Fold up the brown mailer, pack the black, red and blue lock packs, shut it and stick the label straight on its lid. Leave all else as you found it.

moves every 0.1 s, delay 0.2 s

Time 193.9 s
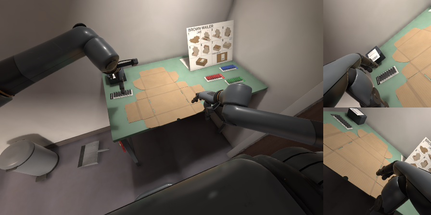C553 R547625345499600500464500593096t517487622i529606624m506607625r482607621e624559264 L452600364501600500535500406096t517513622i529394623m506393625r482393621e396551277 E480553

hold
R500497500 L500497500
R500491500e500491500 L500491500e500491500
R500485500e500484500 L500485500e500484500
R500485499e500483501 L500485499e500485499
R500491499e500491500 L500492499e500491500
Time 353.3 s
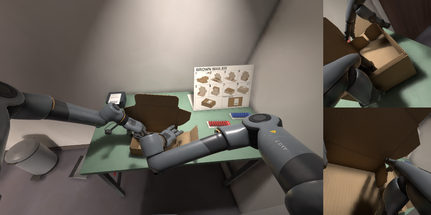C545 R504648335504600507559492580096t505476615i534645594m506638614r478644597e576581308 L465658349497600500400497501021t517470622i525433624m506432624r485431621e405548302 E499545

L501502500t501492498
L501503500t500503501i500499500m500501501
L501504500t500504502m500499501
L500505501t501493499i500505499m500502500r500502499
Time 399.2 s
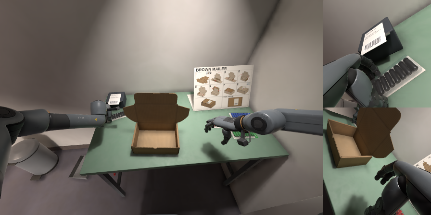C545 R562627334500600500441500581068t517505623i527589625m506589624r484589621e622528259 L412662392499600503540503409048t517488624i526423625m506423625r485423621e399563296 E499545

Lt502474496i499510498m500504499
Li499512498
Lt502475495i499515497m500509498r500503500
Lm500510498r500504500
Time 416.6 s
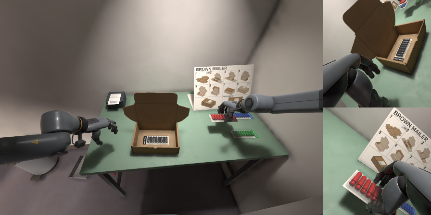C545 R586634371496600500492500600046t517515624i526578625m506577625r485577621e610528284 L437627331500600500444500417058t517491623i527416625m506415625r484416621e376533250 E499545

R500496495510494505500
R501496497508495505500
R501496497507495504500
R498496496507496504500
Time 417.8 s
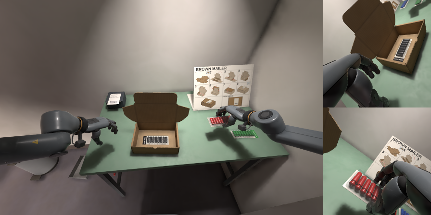C545 R577630359481596522477474594046t517515624i526577625m506577625r485577621e627549256 L437627331500600500444500417058t517491623i527416625m506415625r484416621e376533250 E499545

R455501480495504497500
R451502491495504497500
R448502500495505497500
R446502503496504497500e487524545
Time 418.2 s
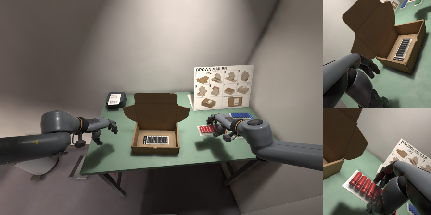C545 R560630346486597518482480596046t517515624i526578625m506577625r485577621e626545257 L437627331500600500444500417058t517491623i527416625m506415625r484416621e376533251 E499545

R446501503496504498500
R447500503496505498500
R447500503496505497500
R447501504497504497500e463522547
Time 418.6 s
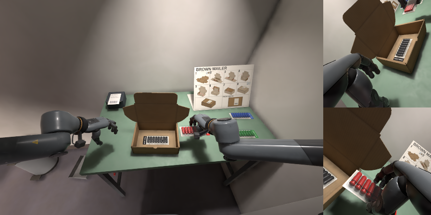C545 R537631345491599511488487598046t517515624i526578625m506577625r485577621e621555275 L437627331500600500444500417058t517491623i527416625m506415625r484416621e376533250 E499545

R447501504497504498500e458517544
R447501503496505498500e454515540
R447500503496504497500e451514535
R447500503497504497500e448512530
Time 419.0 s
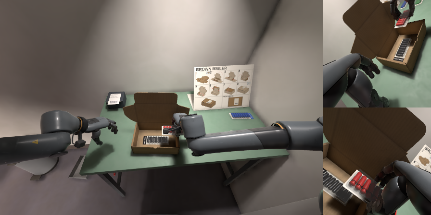C545 R514632346496600506494494600046t517515624i526578625m506577625r485577621e605565296 L437627331500600500444500417058t517491623i527416625m506415625r484416621e376533250 E499545

R454501502497504498500e452509523
R474501500
hold
hold
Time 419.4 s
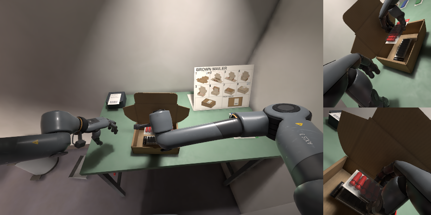C545 R492632347500600500500500600046t517515624i526578625m506577625r485577621e583570309 L437627331500600500444500417058t517491623i527416625m506415625r484416621e376533250 E499545

hold
hold
hold
R499500501
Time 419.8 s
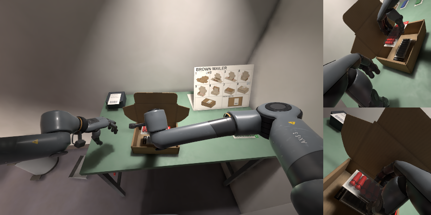C545 R490632347500600500501500600046t517515624i526578625m506577625r485577621e580571310 L437627331500600500444500417058t517491623i527416625m506415625r484416621e376533250 E499545

hold
hold
R501517501
R500536502
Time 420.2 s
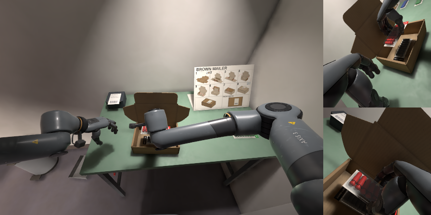C545 R491632347500600500501500600046t517515624i526578625m506577625r485577621e581571309 L437627331500600500444500417058t517491623i527416625m506415625r484416621e376533250 E499545

R500543502e493517497
R500540501
R501531501
R500521499
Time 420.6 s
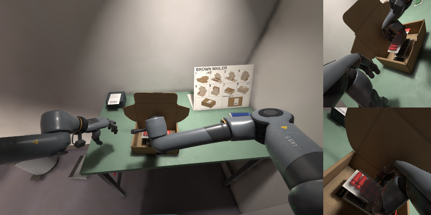C545 R490645348500600500501500600046t517515624i526578625m506577625r485577621e579576308 L437627331500600500444500417058t517491623i527416625m506415625r484416621e376533250 E499545

R500513500
R500509499
hold
R500501500
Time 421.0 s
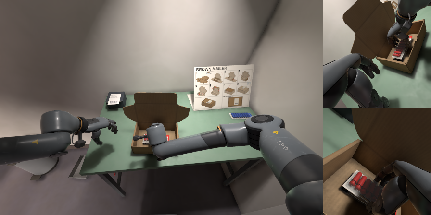C545 R490655348500600500501500600046t517515624i526578625m506577625r485577621e577581307 L437627331500600500444500417058t517491623i527416625m506415625r484416621e376533250 E499545

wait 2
Rt502516498i499491499m500495499r500498500
Rt501505500i500497500m500498500r500499500
Rt500499500i500501500m500501500r500501500
Rt500499500i500501500r500502500
Rt500499500i500502500m500502500r500502500
Rt500498500i500502500m500503500r500503500
Rt500495500i501505500m500505500r499506500
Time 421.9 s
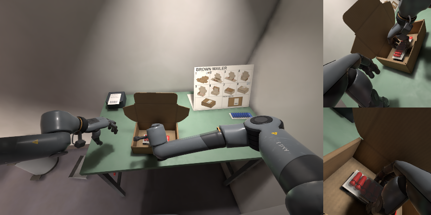C545 R490656348500600500501500600049t517513624i526579625m506579625r485578621e577582307 L437627331500600500444500417058t517491623i527416625m506415625r484416621e376533250 E499545

Rt500496500
Rt500498500
hold
hold
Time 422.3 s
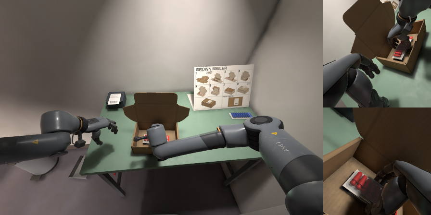C545 R490656348500600500501500600057t517509624i527583625m506583625r484584621e577582307 L437627331500600500444500417058t517491623i527416625m506415625r484416621e376533250 E499545

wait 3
R501500500
hold
R501500499
hold
hold
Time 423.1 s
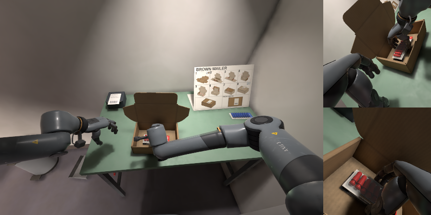C545 R491656348500600500501500600058t517509624i527584625m506584625r484585621e577582307 L437627331500600500444500417058t517491623i527416625m506415625r484416621e376533250 E499545

R500472499t500498500i500502500m500503500r500502500e505486504 L500490502
R504445497t500496500i500504500m500505500r500504500e513473506 L500481504
R520442495e526469500 L501478504
R538454495500500499500e538470491 L500478504
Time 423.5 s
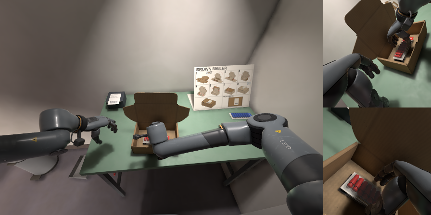C545 R491648347500600500501500600061t517508624i527585625m506585625r484586621e578580307 L437624332500600500444500417058t517491623i527416625m506415625r484416621e376533249 E499545

R553470496500500498500 L501477505
R562485496500500498500 L501478505
R566491497e551478462 L501478505
R566491497501500498500e548473457 L501478505
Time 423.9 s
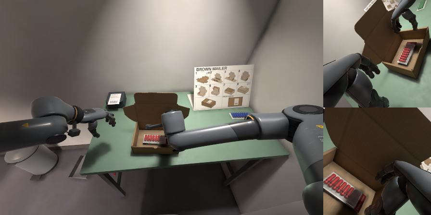C545 R509631346501600501501499600066t517505624i527588625m506589625r484588621e594567304 L437614334500600500444500417058t517491623i527416625m506415625r484416621e376532246 E499545

R566490496e541471454 L500478504
R565490496500500498500e534470449 L499478504
R564490499500500498500e527470450 L499478505
R564489505501500498500e519469453 L500480505
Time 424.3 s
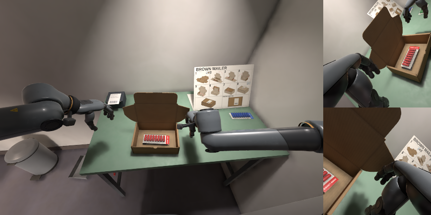C545 R538627345503600502500498600066t517505624i527588625m506589625r484588621e615556285 L437605336500600500444500417058t517491623i527416625m506415625r484416621e376531244 E499545

R560487517501500497500 L500489503
R556485527501500497500 L500496502
R553484534501500497500
R552483537502500497500
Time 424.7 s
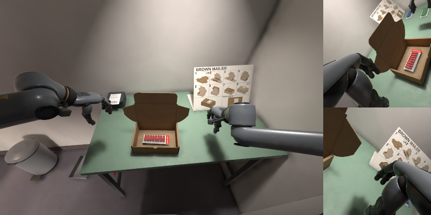C545 R565622350506600504500496600066t517505624i527588625m506589625r484588621e624544266 L437598338500600500444500417058t517491623i527416625m506415625r484416621e376530244 E499545

R551483537502500497500 L500500500
R551483537502500496500
R551483537502499496500
R550483537502499497500
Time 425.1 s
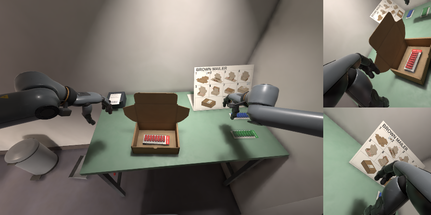C545 R588615366510599506499494600066t517505624i527588625m506589625r484588621e624540262 L437598338500600500444500417058t517491623i527416625m506415625r484416621e377530244 E499545

R550484537502500497500
R550483537502500496500e493501520
R551483537502500496500
R547484534502500496500
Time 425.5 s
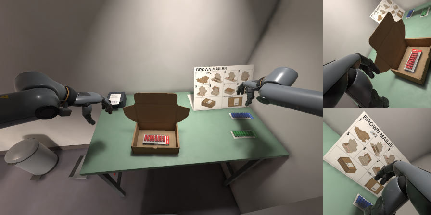C545 R610608383515599508498492600066t517505624i527588625m506589625r484588621e623541267 L437598338500600500444500417058t517491623i527416625m506415625r484416621e377530244 E499545

R529491521
hold
hold
hold
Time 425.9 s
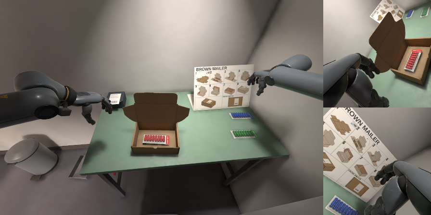C545 R626602395518598510497490600066t517505624i527588625m506589625r484588621e619542276 L437598338500600500444500417058t517491623i527416625m506415625r484416621e377530243 E499545

hold
hold
R500501501
R500501501
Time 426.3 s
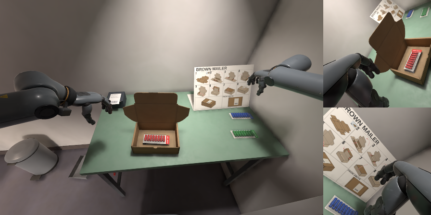C545 R626602395519598510497490599066t517505624i527588625m506589625r484588621e619542277 L437598338500600500444500417058t517491623i527416625m506415625r484416621e377530244 E499545

hold
hold
hold
R500504500e500502499 L500504500e500504500
R500510500e500508499 L500510500e500510500
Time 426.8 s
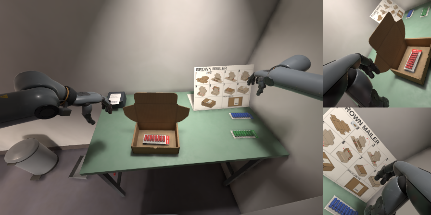C545 R626602395519598510497490599066t517505624i527588625m506589625r484588621e619542277 L437598338500600500444500417058t517491623i527416625m506415625r484416621e377530244 E499545

R500516500e500516499 L500516500e500516499
R500521500e500520499 L500521500e500520500
R500526500e500523500 L500525500e500522501
R500526500e500523500 L500526500e500522501
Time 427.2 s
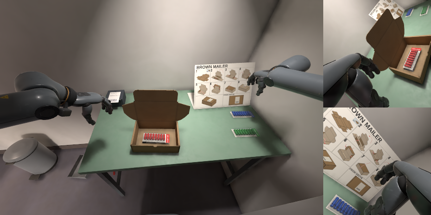C545 R626603395519598510497490599066t517505624i527588625m506589625r484588621e619541277 L437599338500600500444500417058t517491623i527416625m506415625r484416621e377529244 E499545

R500523500e500522499 L500523500e500522500
R500522500e500522499 L500522500e500522500
R500521500e500522499 L500521500e500522500
R500521500e500522499 L500521500e500522500
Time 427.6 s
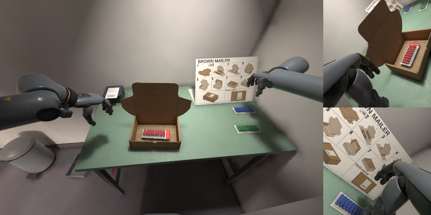C545 R626604395519598510497490599066t517505624i527588625m506589625r484588621e619541277 L437600338500600500444500417058t517491623i527416625m506415625r484416621e377529244 E499545

R500521500e501522499 L500522500e500522499
R500521499e501522499 L500522499e500522499
R500521499e500521499 L500521500e500522499
R500522500e500521500 L500521500e500522500
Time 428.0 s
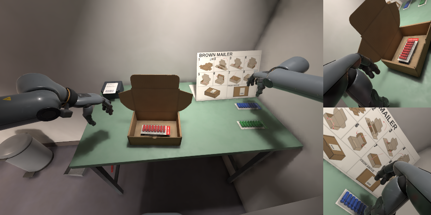C545 R626604395519598510497490599066t517505624i527588625m506589625r484588621e619541277 L437600338500600500444500417058t517491623i527416625m506415625r484416621e377529244 E499545

R500520500e500521500 L500519500e500522499
R500514500e500519499 L500514500e500521498
R500507500e500511499 L500508500e500512498
hold
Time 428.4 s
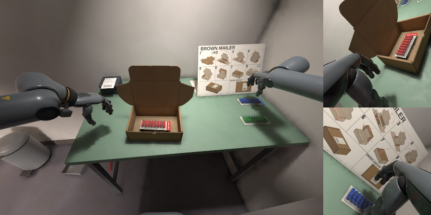C545 R626603395519598510497490599066t517505624i527588625m506589625r484588621e619541277 L437599338500600500444500417058t517491623i527416625m506415625r484416621e377529244 E499545

hold
hold
hold
L500500500
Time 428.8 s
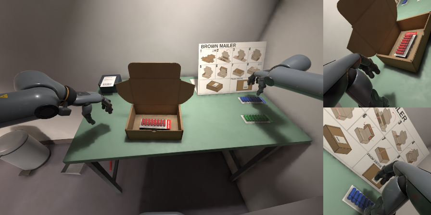C545 R626602395519598510497490599066t517505624i527588625m506589625r484588621e619542277 L437598338500600500444500417058t517491623i527416625m506415625r484416621e377530244 E499545

R501506501t500502500i500499500m500499500r500499500
R502516504498500501500t500507500i500497500m500498500
R503524506497500501500t500502500i500499500m500499500
R503527507497500501500t500499500
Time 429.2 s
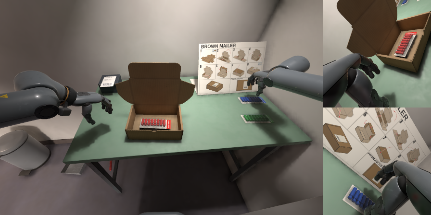C545 R626604396519598510497490600065t517506624i527588625m506588625r484588621e619542278 L437598338500600500444500417058t517491623i527416625m506415625r484416621e377530244 E499545

R503526505497500501500
R501524502
R500522500
R500520499
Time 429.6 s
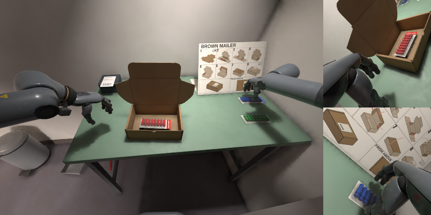C545 R627616398517598505497495600063t517507624i527587625m506587625r484588621e616547283 L437598338500600500444500417058t517491623i527416625m506415625r484416621e377530243 E499545

R501516500
R500513500
R500507500
R500504499
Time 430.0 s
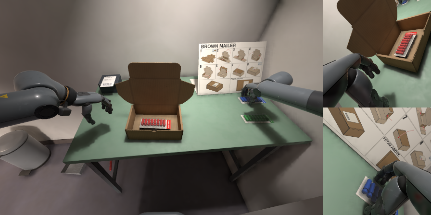C545 R627624398517598505498495600063t517507624i527587625m506587625r484588621e615551285 L437598338500600500444500417058t517491623i527416625m506415625r484416621e377530244 E499545

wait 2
Rt501504500i500495500m500495500r500495500
hold
Rt501505500i500495500m500495500r500495500
Rt501505500i500495500m500495500r500495500
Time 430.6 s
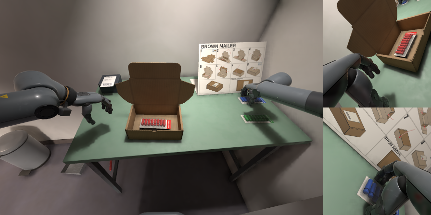C545 R627624398517598505498495600062t516507624i527586625m506586625r484586621e615552286 L437598338500600500444500417058t517491623i527416625m506415625r484416621e377530244 E499545

Ri500495500m500495500r500495500
Rt501505500i500495500m500495500r500495500
Rt501505500i500495500m500495500r500495500
Rt501506500i500495500m500495500r500495500
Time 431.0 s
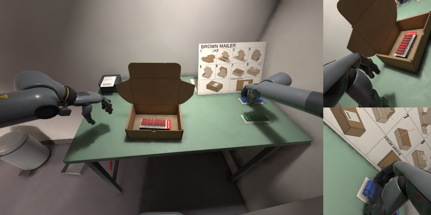C545 R627624398517598505498496600054t516508623i526579625m506580625r485579621e615552286 L437598338500600500444500417058t517491623i527416625m506415625r484416621e377530244 E499545

Ri500495500m500495500r500495500
Rt501501500i500498500m500500499r500495500
Rt501511500i500496499m500498499r500495500
Rt502520498i499492498m500496499r500498499
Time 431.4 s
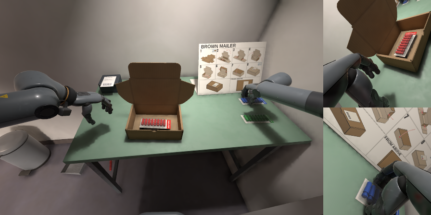C545 R627624398517598505498496600048t516509623i526574625m506574625r485574621e615552286 L437598338500600500444500417058t517491623i527416625m506415625r484416621e377530244 E499545

Rt503529496i499488497m500493499r500496499
Rt503527496
Rt503528496i499487497m500492498r500497499
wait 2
R501496500
R499487497
R492469489e509478483
